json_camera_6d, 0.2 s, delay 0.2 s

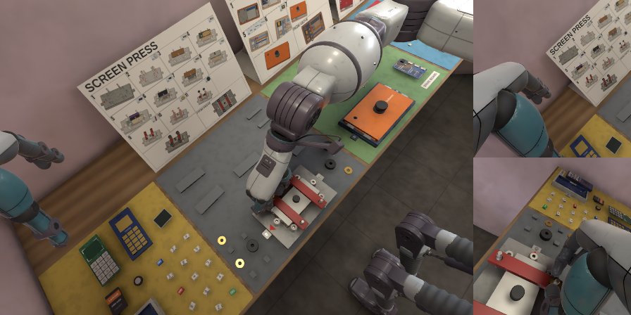R 92 102 622, 23 48 85, -72 67 -19, 5, tips 25 39 134, 27 74 135, 9 55 84. L -280 55 371, 10 47 88, 43 77 -47, 119, tips 21 14 152, 30 -130 154, 6 -130 154. Camera 648, -10 -47 -88
{"right": {"position": [0.092, 0.102, 0.622], "rotation": [0.658, 0.567, -0.496, -0.719, 0.670, -0.186], "gripper": 0.005, "thumb": [0.025, 0.039, 0.134], "index": [0.027, 0.074, 0.135], "middle": [0.009, 0.055, 0.084]}, "left": {"position": [-0.280, 0.055, 0.371], "rotation": [0.896, -0.425, 0.126, 0.432, 0.772, -0.466], "gripper": 0.119, "thumb": [0.021, 0.014, 0.152], "index": [0.030, -0.130, 0.154], "middle": [0.006, -0.130, 0.154]}}

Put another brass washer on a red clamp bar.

{"right": {"position": [0.092, 0.102, 0.622], "rotation": [0.658, 0.567, -0.496, -0.719, 0.670, -0.186], "gripper": 0.013, "thumb": [0.025, 0.035, 0.134], "index": [0.026, 0.081, 0.135], "middle": [0.009, 0.055, 0.090]}, "left": {"position": [-0.280, 0.055, 0.371], "rotation": [0.896, -0.426, 0.126, 0.432, 0.772, -0.466], "gripper": 0.119, "thumb": [0.021, 0.013, 0.152], "index": [0.030, -0.130, 0.154], "middle": [0.006, -0.130, 0.154]}}
